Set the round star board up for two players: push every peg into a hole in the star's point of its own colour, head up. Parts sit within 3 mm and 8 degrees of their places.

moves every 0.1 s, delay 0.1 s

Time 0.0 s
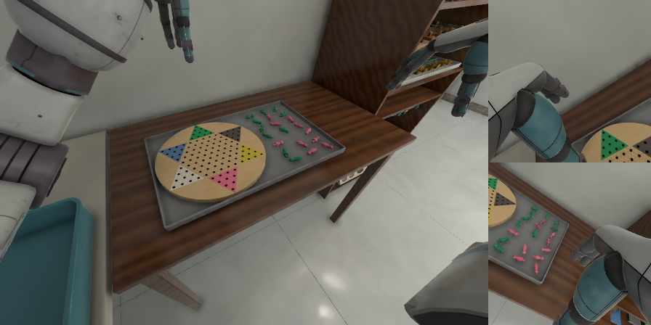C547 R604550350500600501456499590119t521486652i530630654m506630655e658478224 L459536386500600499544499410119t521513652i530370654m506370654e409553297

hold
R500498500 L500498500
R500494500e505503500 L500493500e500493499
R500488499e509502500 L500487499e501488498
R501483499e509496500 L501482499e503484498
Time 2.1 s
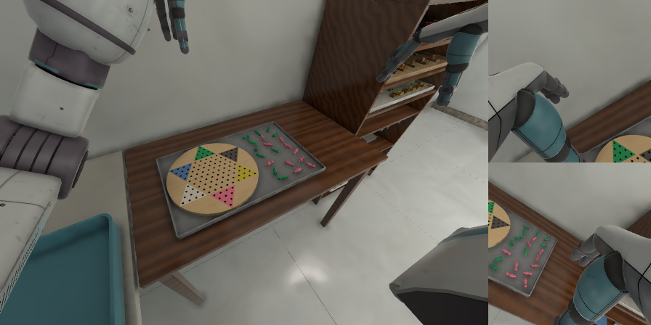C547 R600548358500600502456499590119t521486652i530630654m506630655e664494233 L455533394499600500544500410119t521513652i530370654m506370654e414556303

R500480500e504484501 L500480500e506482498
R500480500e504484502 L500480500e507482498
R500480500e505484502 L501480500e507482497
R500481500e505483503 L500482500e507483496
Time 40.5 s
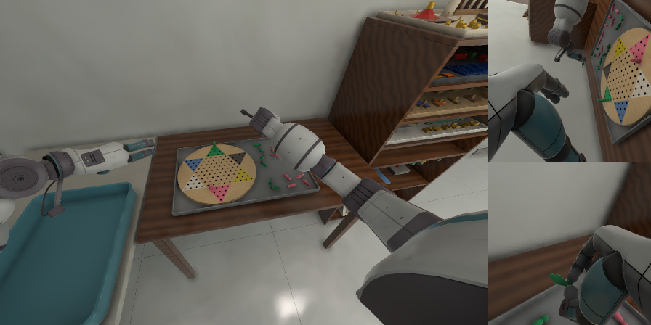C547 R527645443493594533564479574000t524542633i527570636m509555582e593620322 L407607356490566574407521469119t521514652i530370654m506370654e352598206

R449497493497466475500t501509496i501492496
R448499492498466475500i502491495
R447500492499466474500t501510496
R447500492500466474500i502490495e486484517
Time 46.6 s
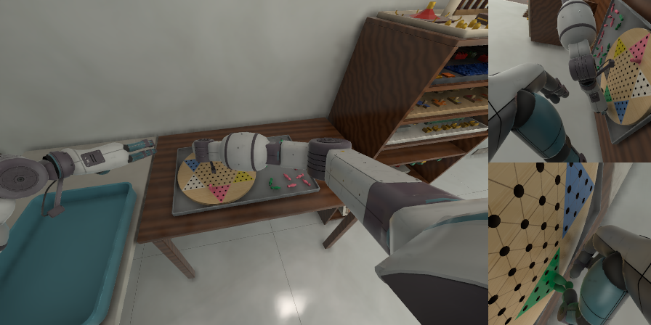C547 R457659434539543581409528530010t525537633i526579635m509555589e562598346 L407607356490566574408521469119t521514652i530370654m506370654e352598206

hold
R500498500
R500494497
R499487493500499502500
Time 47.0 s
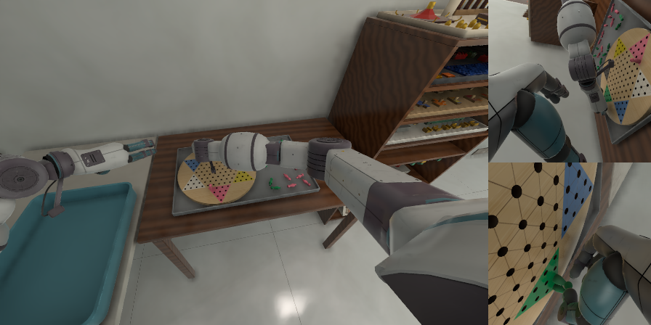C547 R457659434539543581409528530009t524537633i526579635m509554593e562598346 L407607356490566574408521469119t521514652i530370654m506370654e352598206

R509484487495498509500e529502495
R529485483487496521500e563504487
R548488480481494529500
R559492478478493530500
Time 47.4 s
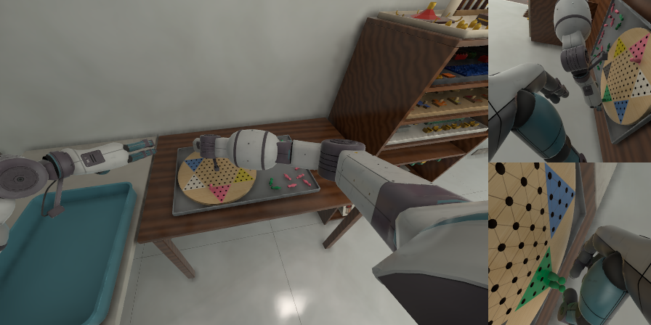C547 R460654430533550580406520526009t524537633i526579635m509554593e576599343 L407608356490566574408522469119t521514652i530370654m506370654e353598205

R558497477477494526500
R549500480478495520500
R540501483479496515500
R535501486481497512500
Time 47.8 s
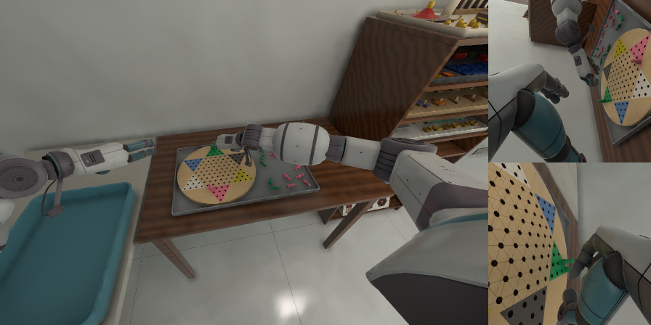C547 R480652419501579561402488517009t525537633i526579635m509554593e609589335 L406607356490566574407521469119t521514652i530370654m506370654e351598206

R531501489483498509500e525464498
R528501490485498507500e519470498
R526501490485499506500e517484493
R526502488484499505500e516497488
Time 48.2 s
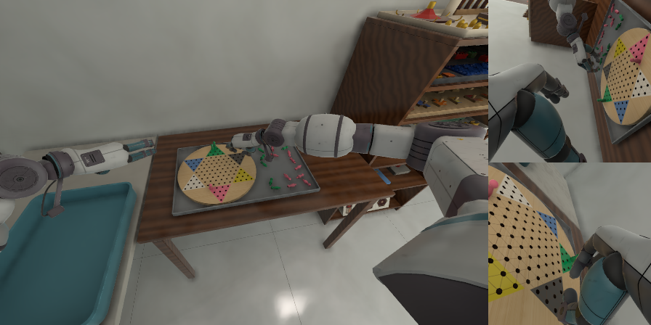C547 R496653411484591537405476518009t525537633i526579635m509554593e622575333 L407607356490566574407521469119t521514652i530370654m506370654e352598205

R532501484480498505500e518506483
R540501481476497505500e519507481
R547502477472497504500
R551501474469498502500
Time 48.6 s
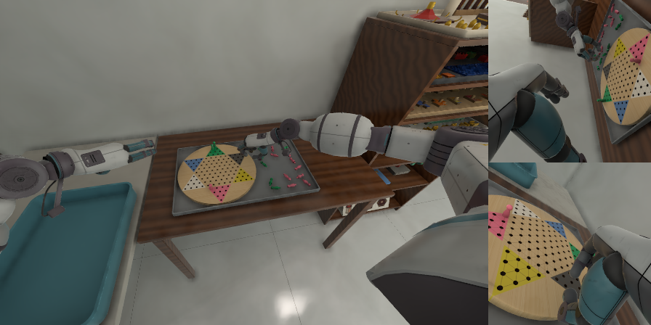C547 R507653405478596515406475522009t525537633i526579635m509554593e630576326 L407608356490566574408522469119t521514652i530370654m506370654e352598205

R551506474464498497500
R547512476461498492500
R533517484469498492500
R516521493482499494500e486508510
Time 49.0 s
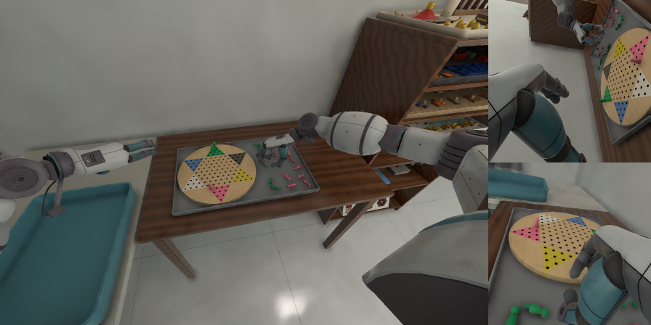C547 R528655392477593470405486529009t525537633i526579635m509554593e632575323 L406607356490566574407521469119t521514652i530370654m506370654e352598206

R505517497
R501507499497500498500
hold
hold
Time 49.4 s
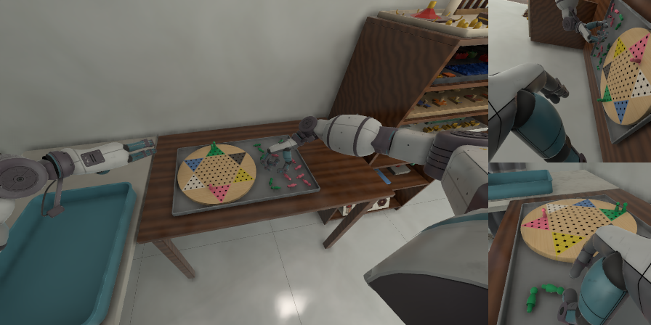C547 R535662387484584449405499530009t525537633i526579635m509554593e629578325 L407607356490566574408521469119t521514652i530370654m506370654e352598205

R496511490501498500500
R491520482
R493521485
R498514495
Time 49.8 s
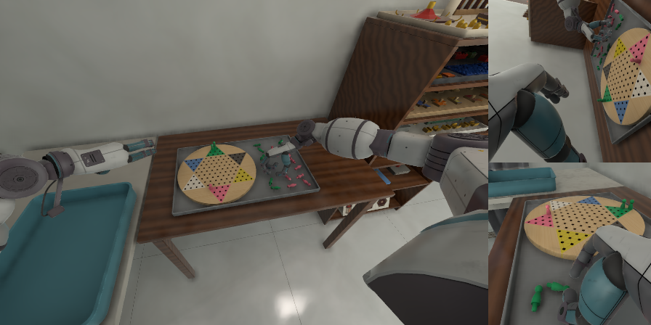C547 R533666384485585449404500528009t525537633i526579635m509554593e629579325 L407607356490566574408521469119t521514652i530370654m506370654e352598205

R500510500
R500508500
R500505500
R500502500500499500500
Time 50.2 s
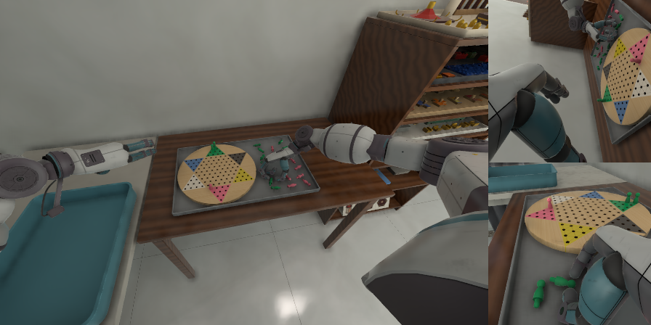C547 R532670383485585449404500528009t525537633i526579635m509554593e628582325 L407607356490566574408521469119t521514652i530370654m506370654e352598206

hold
Rt499500501
hold
Rt498501501
Ri500499500
Rt499504500i501495500
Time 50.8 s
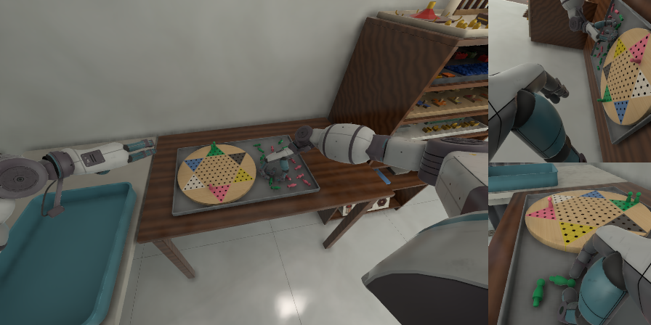C547 R533671383485585449404500527009t525538633i526579635m509554593e627582325 L407607356490566574408521469119t521514652i530370654m506370654e352598206

R499502500t499504500
Rt499504500i500495500
Ri500495500
Rt499503500i501495500
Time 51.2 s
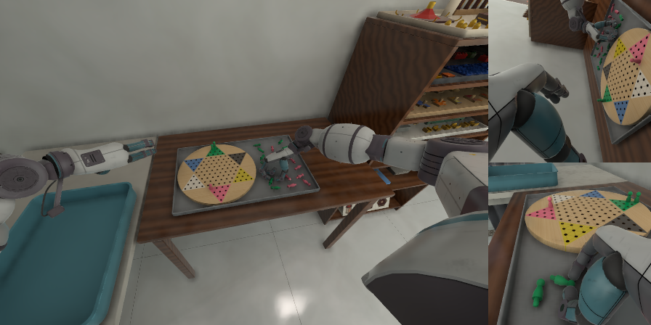C547 R532671383485585449404500528003t525541633i527573635m509554593e627582325 L407607356490566574408521469119t521514652i530370654m506370654e352598206

Rt499499500i500499500
Rt499502499i500498498m500500499
Rt500506497i501494496m500500496
Rt500509496i502491495
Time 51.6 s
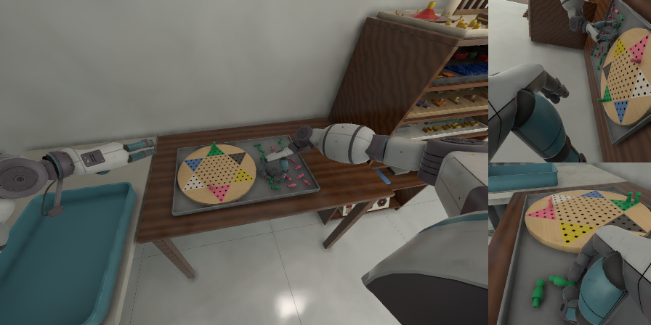C547 R532671383485585449404500527001t525541633i527571635m509554592e627582325 L407607356490566574408521469119t521514652i530370654m506370654e352598206

R500500499m500500496
R500492499t500510497i501492497m500500496
R499480500t501508497i501493497m500500496
R497462503501499501500t501505499i501496499m500500496e509481500
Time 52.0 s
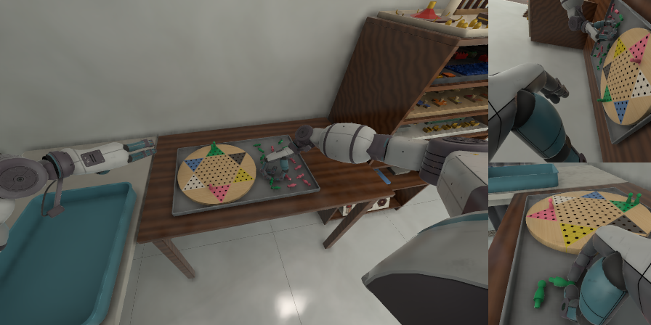C547 R532669382485585449404500527000t524543632i527570635m509554587e628581325 L407607356490566574408521469119t521514652i530370654m506370654e352598205

R494450505504497502500t501503499i501496499m500500496e509478501
R483450512512492507500i501496498m500500496e503485503
R470460520519486511500m500500496
R460477527523484513500t501505498m500501497
